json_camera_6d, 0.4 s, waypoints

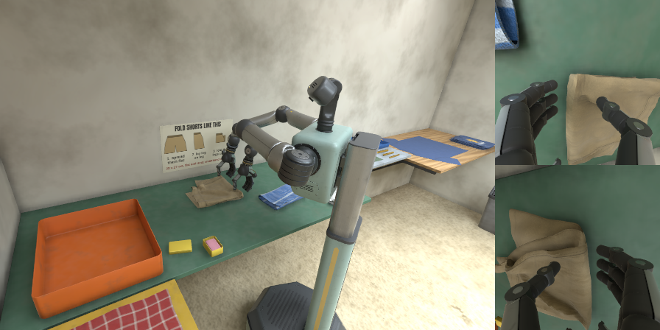R -149 57 1702, -28 92 28, 79 5 61, 56, tips 0 -36 145, 23 37 146, 0 38 146, -23 38 146. L -41 133 1562, -26 92 28, -80 -5 -60, 60, tips 0 39 145, 23 -39 146, 0 -39 147, -23 -39 146. Base. Camera 830, 7 -91 -42
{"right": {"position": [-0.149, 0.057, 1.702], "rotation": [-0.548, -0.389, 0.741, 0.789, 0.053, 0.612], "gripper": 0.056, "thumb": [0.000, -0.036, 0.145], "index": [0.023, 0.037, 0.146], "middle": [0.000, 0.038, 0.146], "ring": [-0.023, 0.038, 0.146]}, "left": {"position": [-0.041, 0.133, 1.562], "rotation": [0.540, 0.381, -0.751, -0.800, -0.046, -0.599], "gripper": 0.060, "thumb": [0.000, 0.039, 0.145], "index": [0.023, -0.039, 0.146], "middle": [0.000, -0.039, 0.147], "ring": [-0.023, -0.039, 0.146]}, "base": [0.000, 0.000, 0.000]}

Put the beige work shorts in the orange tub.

{"right": {"position": [-0.146, 0.084, 1.712], "rotation": [-0.548, -0.389, 0.740, 0.789, 0.053, 0.612], "gripper": 0.053, "thumb": [0.000, -0.035, 0.145], "index": [0.023, 0.035, 0.147], "middle": [0.000, 0.036, 0.146], "ring": [-0.023, 0.036, 0.146]}, "left": {"position": [-0.039, 0.157, 1.575], "rotation": [0.541, 0.380, -0.750, -0.799, -0.045, -0.599], "gripper": 0.055, "thumb": [0.000, 0.036, 0.145], "index": [0.023, -0.036, 0.146], "middle": [0.000, -0.036, 0.147], "ring": [-0.023, -0.036, 0.146]}, "base": [0.000, 0.000, 0.000]}
